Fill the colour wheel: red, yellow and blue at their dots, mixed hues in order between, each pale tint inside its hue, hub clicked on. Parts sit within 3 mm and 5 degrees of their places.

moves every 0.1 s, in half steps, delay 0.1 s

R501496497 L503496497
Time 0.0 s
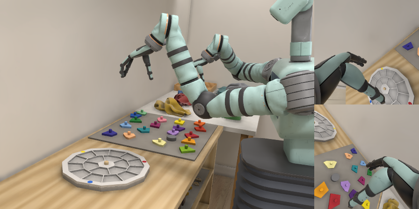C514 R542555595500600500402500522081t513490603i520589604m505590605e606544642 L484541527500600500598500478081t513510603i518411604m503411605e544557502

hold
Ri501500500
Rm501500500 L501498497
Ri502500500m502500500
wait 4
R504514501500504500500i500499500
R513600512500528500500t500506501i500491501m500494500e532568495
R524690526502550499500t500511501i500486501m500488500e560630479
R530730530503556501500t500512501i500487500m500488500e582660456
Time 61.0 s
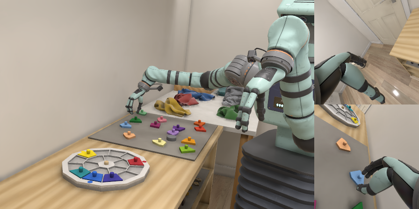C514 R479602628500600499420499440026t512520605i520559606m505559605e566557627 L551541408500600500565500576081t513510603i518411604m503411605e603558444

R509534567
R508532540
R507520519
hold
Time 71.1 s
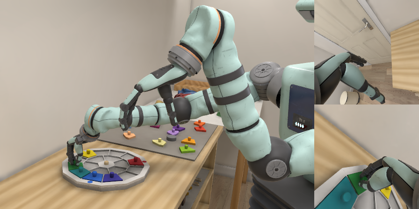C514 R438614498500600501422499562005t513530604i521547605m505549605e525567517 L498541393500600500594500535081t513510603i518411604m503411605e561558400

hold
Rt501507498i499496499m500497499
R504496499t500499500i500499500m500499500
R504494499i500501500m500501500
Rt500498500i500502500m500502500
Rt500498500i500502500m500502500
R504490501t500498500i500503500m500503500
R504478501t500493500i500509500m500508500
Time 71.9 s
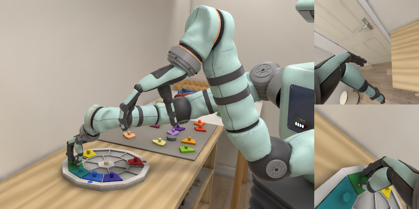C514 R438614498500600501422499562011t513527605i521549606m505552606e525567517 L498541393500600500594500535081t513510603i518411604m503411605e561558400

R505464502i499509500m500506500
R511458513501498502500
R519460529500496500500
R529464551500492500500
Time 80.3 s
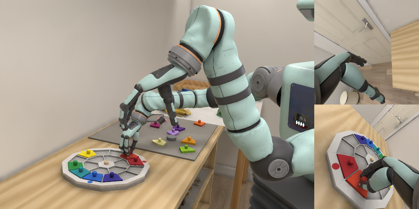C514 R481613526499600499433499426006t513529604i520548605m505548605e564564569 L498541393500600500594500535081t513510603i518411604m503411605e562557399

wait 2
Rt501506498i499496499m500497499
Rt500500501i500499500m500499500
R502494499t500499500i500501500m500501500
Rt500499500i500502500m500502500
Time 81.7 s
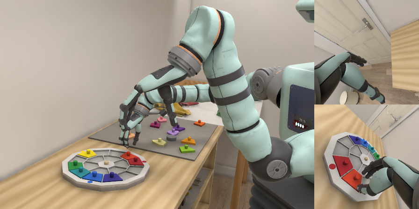C514 R482605531499600499427499432025t512520604i520559605m505558605e566559573 L498541393500600500594500535081t513510603i518411604m503411605e561558399

R534478602500548500500
R541488615502554499500e571476526
R545494622502556499500e572488519
R547496621502554499500
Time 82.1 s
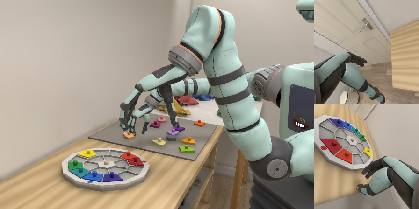C514 R488602551499600499409499458026t512520604i520559605m505558605e580552579 L498541393500600500594500535081t513510603i518411604m503411605e561558399

R553498621502552499500
R559500619500548500500
R562498616500544500500
R566498615502542499500
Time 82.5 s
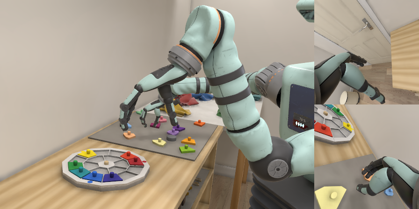C514 R499602578499600499400499496026t512520604i520559605m505558605e595550582 L498541393500600500594500535081t513510603i518411604m503411605e561558399

R572498614502540499500
R575498609502536499500
R580500605502534499500
R583500604502530499500
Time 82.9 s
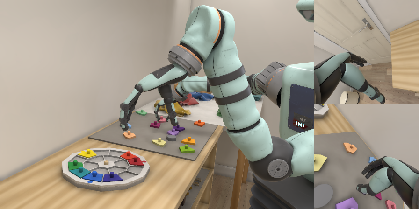C514 R515602606499600500404499528026t512520604i520559605m505558605e608550581 L498541393500600500594500535081t513510603i518411604m503411605e561558399

R589500602502526499500
R592500599502522499500
R595500594501520497500
R598500591501516497500
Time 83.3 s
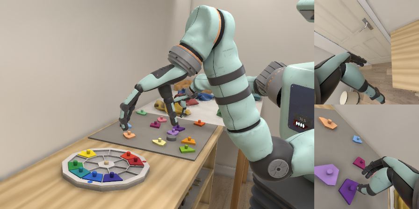C514 R534602628499600500411499545026t512520604i520559605m505558605e617550580 L498541393500600500594500535081t513510603i518411604m503411605e561558399

R603502587502512499500
R601506581500510500500
R590518568500508500500
R572528553
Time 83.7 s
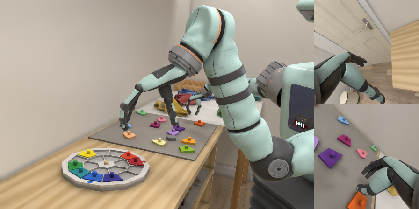C514 R553602645499600500415499552026t512520604i520559605m505558605e620552578 L498541393500600500594500535081t513510603i518411604m503411605e561558399

R551534535
R532532518
R515520507
R506504500
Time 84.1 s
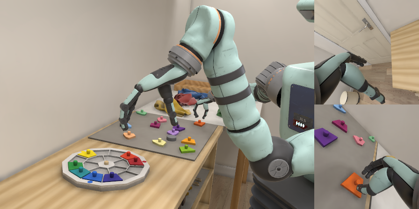C514 R564610654499600500416499554026t512520604i520559605m505558605e617556578 L498541393500600500594500535081t513510603i518411604m503411605e561558399

hold
hold
R501510497t500502500i500497500m500498500
R501522497t500505500i500494500m500495500
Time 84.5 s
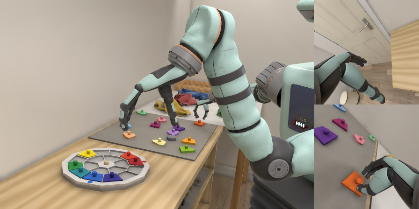C514 R565611654499600500416499554026t512520604i520559605m505558605e617557578 L498541393500600500594500535081t513510603i518411604m503411605e561558399

R503522497
R501516497t500504500i500494500m500495500
Rt500504500i500494500m500495500
R502498499t500504500i500494500m500495500
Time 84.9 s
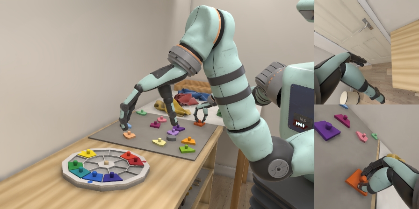C514 R564616654499600500416499554014t513525604i520552606m505552605e615559577 L498541393500600500594500535081t513510603i518411604m503411605e561558399

Rt500504500i500493499m500495500
Rt500499500i500498499m500495500
Rm500495500
Rt500503499i499497499m500500499
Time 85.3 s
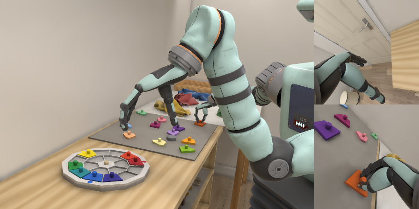C514 R564616654499600500416499554009t512526605i521548606m505547606e615560577 L498541393500600500594500535081t513510603i518411604m503411605e561558399

Rt501510498i499495499m500499499
Rt501513497i499494499m500498498
R503494497t501511497m500497498
R501478497i498493498m500496498
R499462498i498493497
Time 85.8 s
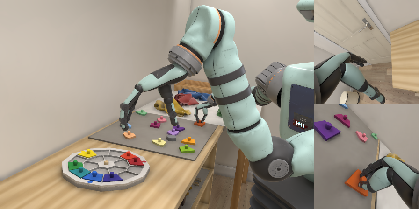C514 R565615654499600500416499554006t512528604i521548606m505547605e615560577 L498541393500600500594500535081t513510603i518411604m503411605e561558399

R490454491500496500500
R476456479500488500500
R452458466500480500500
R430464453500472500500t502511497i498493498
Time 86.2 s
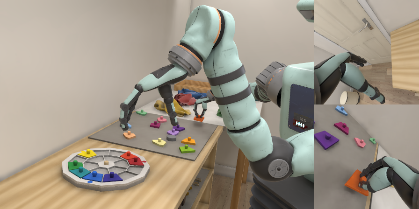C514 R561607652499600501414499550006t512528604i521547606m505547605e618555578 L498541393500600500594500535081t513510603i518411604m503411605e561558399

R410476438500464500500t502512496m500496498
R400486427500458500500t503513496i498492497m499495498
R397492420498456501500i498491497
R397494413498456501500
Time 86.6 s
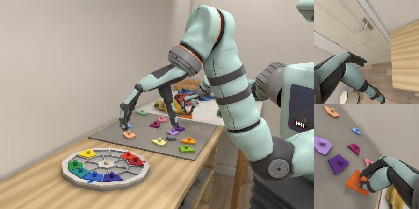C514 R543602639500600501404500527006t512529604i521547606m505547605e613555579 L498541393500600500594500535081t513510603i518411604m503411605e561558399

R401494412499456503500m500495498
R404496409499454503500i497491496
R409496405498454501500
R412496400500454500500
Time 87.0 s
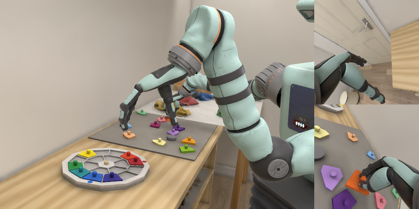C514 R521602620499600500400499493004t512529604i521547606m505545604e602557580 L498541393500600500594500535081t513510603i518411604m503411605e561558399

R415494398500454500500
R418494395498454501500
R423494391499454503500
R426494388499454503500
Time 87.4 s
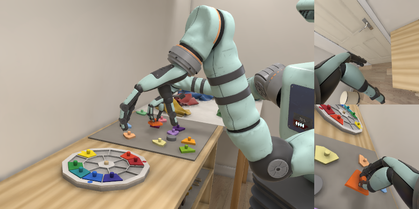C514 R502602598500600500408500460004t512529604i521548606m505545604e588558579 L498541393500600500594500535081t513510603i518411604m503411605e561558399

R430496387498454501500
R433496384498454501500m500497499
R439494382498456501500
R442494378498456501500
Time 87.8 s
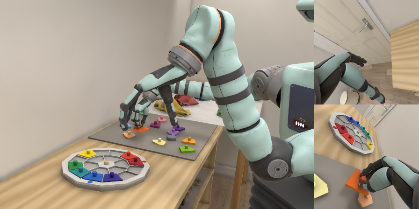C514 R486602573500600500428500431005t512529604i521548606m505545604e572560575 L498541393500600500594500535081t513510603i518411604m503411605e561558399

R447498379499456503500
R453502379499456503500
R462510393500462500500
R472520414500472500500
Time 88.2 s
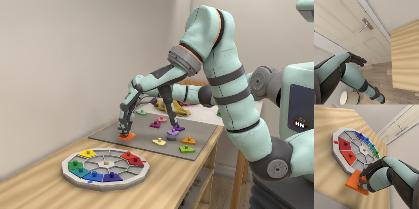C514 R474603547500600499454499411005t512529604i521548606m505545605e555563565 L498541393500600500594500535081t513510603i518411604m503411605e561558399

R484524442499480503500
R492524465499488503500
R498512484t502511497m500498499
R502500493t502509497i497492497m500499499
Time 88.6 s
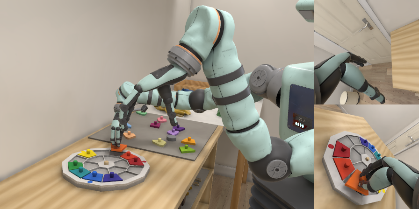C514 R469608534500600499469499405005t512529604i521548606m505545605e546567556 L498542393500600500594500535081t513510603i518411604m503411605e561558399

R504498499500500500500
hold
hold
R500498500497514499500
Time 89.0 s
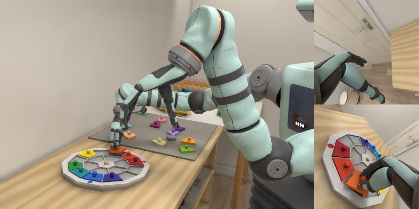C514 R469610533500600499470499405005t512529604i520548606m505546604e546567556 L498541393500600500594500535081t513510603i518411604m503411605e561558399

R500502500495524498500
R502504499495518498500
R501504497
R501504497
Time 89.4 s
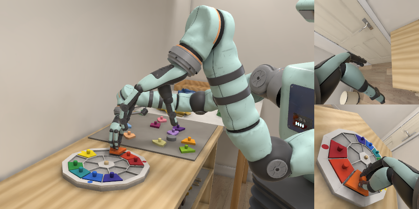C514 R469611533501600496459497409005t512529604i520548606m505546604e548568557 L498541393500600500594500535081t513510603i518411604m503411605e561558399

R502504499
R504506499
R504506499
R504504499m501500500
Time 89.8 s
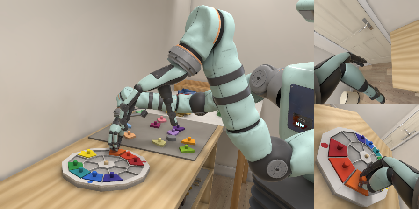C514 R468613532501600496458497409005t512529604i520548606m505546604e548569556 L498541393500600500594500535081t513510603i518411604m503411605e561558399

R502502499
hold
hold
R504496499t501508498i499493498m500499500
Rt500503499i500498499
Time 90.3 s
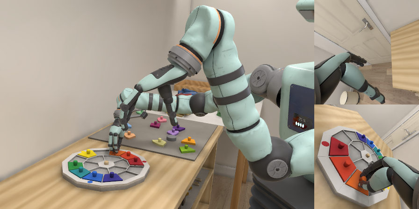C514 R468614533501600496459497409006t512529604i520548606m505546605e548569556 L498541393500600500594500535081t513510603i518411604m503411605e561558399

R504494499t500499500i500501500m500501500
Rt500499500
R502494499t500498500i499502500m500502500
R502492499t500498500i499502500m500503500
R504478499t500494500i500507500m500508500
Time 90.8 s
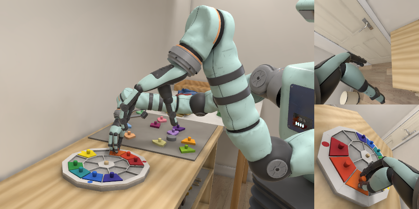C514 R469614533501600496458497409009t512527605i521550606m505547605e548569556 L498541393500600500594500535081t513510603i518411604m503411605e561558399

R506464498t500493500i500509499m500510500
R516460492503506501500t500495500i500507499
R533460486503512501500i500503500
R559464481503518501500
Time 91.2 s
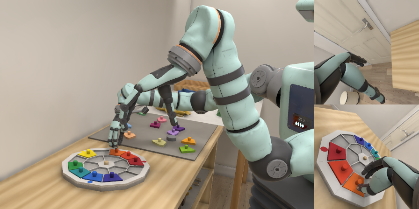C514 R470608532501600497457498410025t512520605i520558605m505557605e550567559 L498541393500600500594500535081t513510603i518411604m503411605e561558399

R584470474500522500500
R610480476500524500500e598494555
R626488483500522500500e613496549
R632494500500514500500e620496540
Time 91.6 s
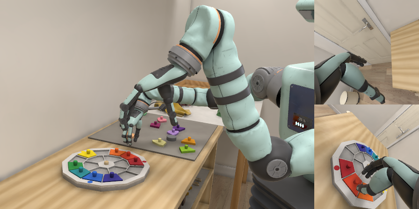C514 R487602528500600499443499418026t512520604i520559606m505558605e567565571 L498541393500600500594500535081t513510603i518411604m503411605e561558399

R631498517500504500500e623494529
R625498541499490498500e620494517
R615498561499478498500e613492507
R603502580501466497500e594488501
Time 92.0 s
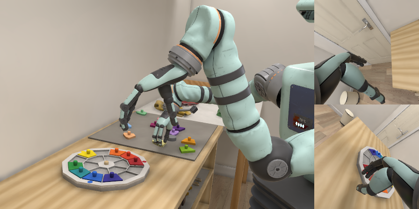C514 R514602532498600499440499420026t512520605i520559606m505558605e595564578 L498541393500600500594500535081t513510603i518411604m503411605e561558399

R591508591501458497500e570482499
R571518587499458498500e542488498
R551528573499464498500e516496498
R533532552501474497500e502500499
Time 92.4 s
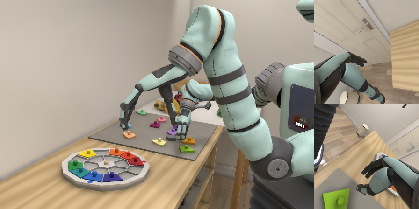C514 R533604550498600499464498407026t512520605i520559606m505558605e612562577 L498541393500600500594500535081t513510603i518411604m503411605e561558399

R520528533501482497500e497504499
R512516517
R506504504
hold
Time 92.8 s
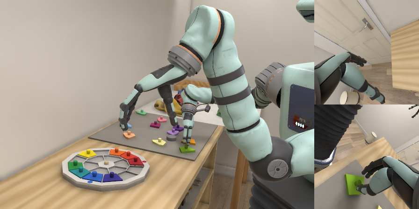C514 R538610558499600498478498403026t512520605i520559606m505558605e613562577 L498541393500600500594500535081t513510603i518411604m503411605e561558399

hold
R502508499502500499500t501504500i500495500m500498501
R500520500504498499500t501506500i500493500m500496501
R500522500i500493499m500495500
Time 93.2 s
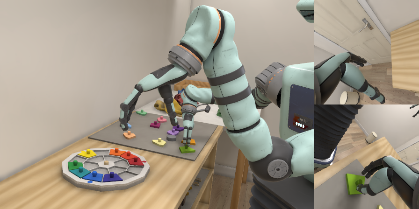C514 R538611558500600499478499402026t512520605i520559606m505558605e612563577 L498541393500600500594500535081t513510603i518411604m503411605e561558399

R502516499t500505500i500493500m500494500
R504506499t500504500i500494500m500494500
Rt500504500i500494500m500495500
R502498499t500499500i500493500m500494500
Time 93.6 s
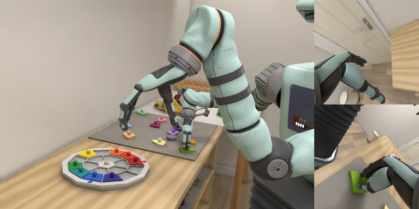C514 R538615558500600500479500402011t513527605i520549606m505551606e612565576 L498541393500600500594500535081t513510603i518411604m503411605e561558399

Rt500502499i499497499m500498499
R502498499t500508498i499497498m500497498
Rt501514496i498496498m500496498
Rt501516495i498495498m499495498
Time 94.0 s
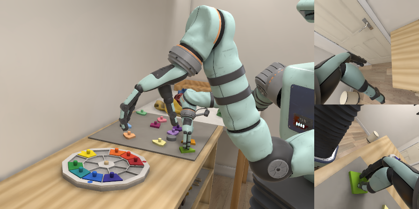C514 R538615558500600500479500402008t513527605i520545606m506548605e612565576 L498541393500600500594500535081t513510603i518411604m503411605e561558399

Rm499494497
R501494497i499493497m499493496
R501478497
R499462498500502500500
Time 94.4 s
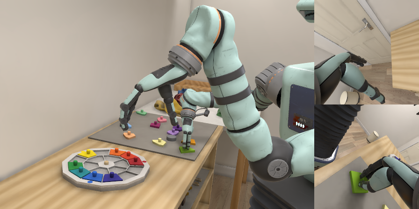C514 R538615558500600500479500402006t512529604i520546606m505549605e612565576 L498541393500600500594500535081t513510603i518411604m503411605e561558399

R492456494500508500500
R476456487500516500500
R456460477500530500500
R436464470501542502500
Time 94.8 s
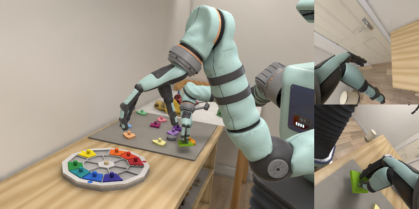C514 R536608557500600501475501403004t513530604i521544605m505549605e611560578 L498541393500600500594500535081t513510603i518411604m503411605e561558399

R416474460499552503500e454510501
R404486456499560503500e441514500
R400492452501564502500e434508500
R400494451501564502500e423502498
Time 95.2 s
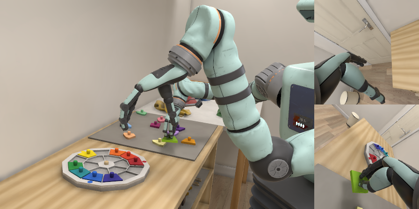C514 R520602550501600500444501417004t513530604i521544605m505549605e601561579 L498541393500600500594500535081t513510603i518411604m503411605e561558399

R398494451499564503500e415498494
R398496451499566504500e406500487
R398496451501566504500e398508475
R398494451501564504500e391516462
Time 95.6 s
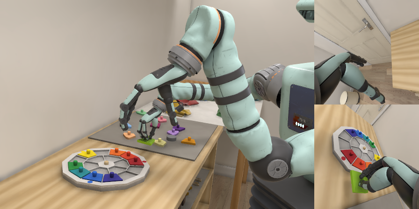C514 R495602538502600500409502459004t513530604i521544605m505549605e582560578 L498541393500600500594500535081t513510603i518411604m503411605e561558399

R398494451501564504500e388524446
R398496451499566504500e387534427
R396494452501566504500e388538410
R398494451501564504500
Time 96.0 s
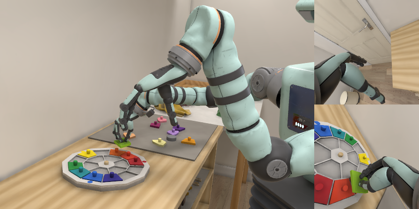C514 R475602530502600500400502500004t513530604i521544605m505549605e558564566 L498541393500600500594500535081t513510603i518411604m503411605e561558399

R397498449501564504500
R399502449501564502500 L504496499
R416512455503554501500
R436520463503542503500
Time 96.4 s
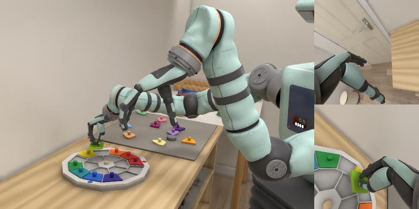C514 R449603518502600498415502552004t513530604i521544605m505549605e535569541 L498541393500600500594500535081t513510603i518411604m503411605e561558400

R459522474503530503500
R478522485503518503500
R490512491
R499502496501502502500
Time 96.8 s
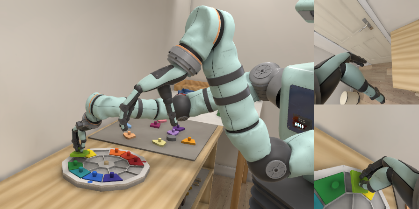C514 R438609513501600499430501571004t513530604i521544605m505549605e525566523 L498541393500600500594500535081t513510603i518411604m503411605e561558400

hold
hold
R504500494503492501500
R504506492503486501500
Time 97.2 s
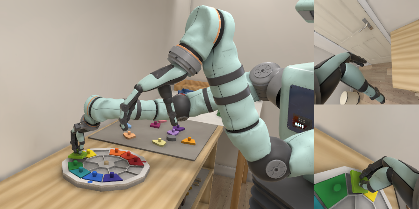C514 R437610512500600499430501572004t513530604i521544605m505549605e525566521 L498541393500600500594500535081t513510603i518411604m503411605e561558400

R502510495
R504512499
R504510501
R504508499
